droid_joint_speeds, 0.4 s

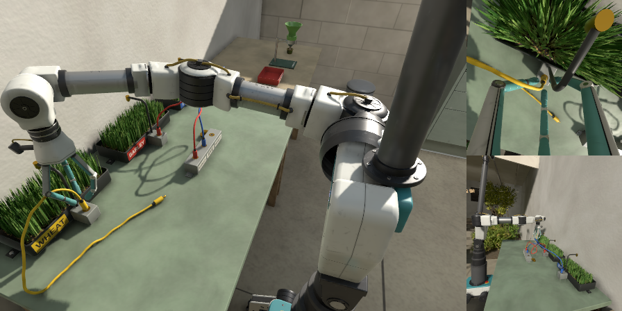R joints 101 2 -88 42 -88 96 -46, 689 64 93, -1 -1 -100, -9 -100 1, 25, tips 0 -20 199, 17 10 199, -16 9 199. Torso joints 271. Base. Camera 137 393 666, 26 -72 -65, -94 -35 2

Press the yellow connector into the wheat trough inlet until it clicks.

[-0.01, -0.01, 0.00, -0.01, 0.00, -0.01, 0.00, 0.94, 0.000, 0.023, 0.000, -0.018, -0.010, 0.000, 0.015, -0.007, 0.000, 0.000, 0.000, 0.000, 0.000]
